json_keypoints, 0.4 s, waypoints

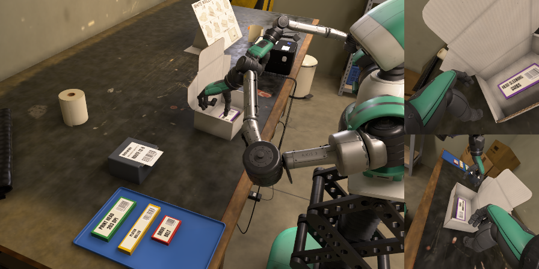R 473 -296 149, 6 11 -99, 46 88 12, 33, tips 15 23 125, 21 71 125, 4 71 125, -13 72 121, -27 73 109. L 546 2 125, 1 0 -100, -99 13 -1, 67, tips 15 -6 125, 23 -88 126, 6 -88 125, -10 -40 66, -21 -39 60. Base. Camera 259 981 748, 26 -77 -59, -93 -35 5
{"right": {"points": [466.3, -308.5, 268.1, 460.8, -318.9, 145.8, 485.1, -272.4, 152.2], "thumb": [15.0, 23.0, 124.7], "index": [20.9, 70.7, 125.5], "middle": [3.9, 70.9, 125.5], "ring": [-13.0, 71.8, 121.1], "little": [-27.3, 73.1, 109.3]}, "left": {"points": [544.8, 2.0, 244.7, 502.9, 7.3, 124.3, 588.9, -3.8, 125.1], "thumb": [15.1, -6.0, 124.6], "index": [23.5, -87.7, 125.7], "middle": [6.2, -87.6, 125.1], "ring": [-9.6, -40.4, 66.3], "little": [-21.4, -39.0, 59.8]}, "base": [0.0, 0.0, 0.000]}

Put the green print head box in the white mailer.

{"right": {"points": [466.4, -308.3, 268.3, 460.8, -319.0, 145.9, 485.3, -272.2, 152.3], "thumb": [15.0, 22.9, 124.7], "middle": [3.8, 71.5, 125.5], "little": [-27.5, 72.4, 109.3]}, "left": {"points": [577.2, 144.4, 244.0, 534.4, 148.4, 123.9, 620.7, 140.2, 124.2], "thumb": [15.2, -6.5, 124.5], "index": [23.5, -87.6, 125.7], "middle": [6.1, -87.8, 125.1], "ring": [-9.6, -40.4, 66.4], "little": [-21.1, -39.1, 60.4]}}
